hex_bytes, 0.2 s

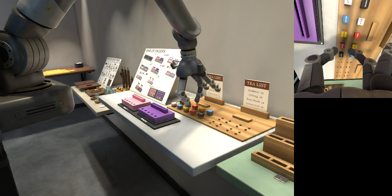R 170 258 800, 9 99 7, 83 -11 55, 30, tips 0 -28 176, 30 123 159, 0 26 178, -30 125 157. Base. Camera 327, -2 29 96, 100 7 0

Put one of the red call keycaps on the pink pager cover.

7EB7F19367EE7E0881CD6800800800800800800800800800800800800800800800
